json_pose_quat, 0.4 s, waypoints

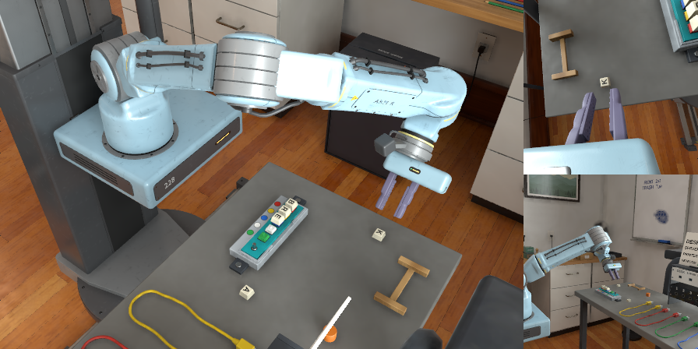R 623 29 866, -1 -70 -72, -100 1 0, 22. Camera 820 -597 1529, -42 59 -69, 81 58 0
{"arm": {"position": [0.623, 0.029, 0.866], "rotation": [0.269, 0.654, -0.656, 0.265], "gripper": 0.022}}

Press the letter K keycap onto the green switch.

{"arm": {"position": [0.623, 0.023, 0.861]}}
